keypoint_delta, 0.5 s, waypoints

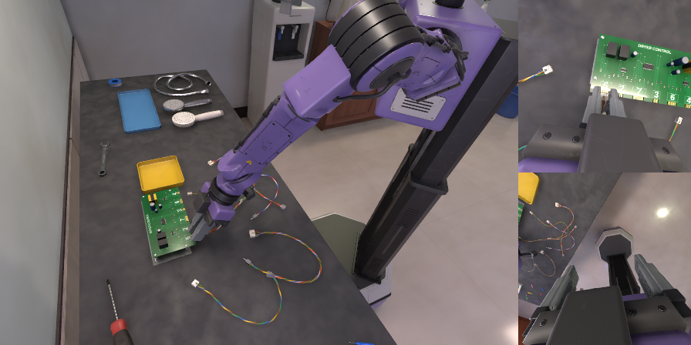R 100 177 847, 0 100 0, 36 0 93, 94. L -103 581 402, -47 86 -21, -41 -1 91, 14. Camera 1421, 6 68 73, 100 -8 0

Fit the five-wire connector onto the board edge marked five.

R498501499500499500500499500 L495501498503499485491498511
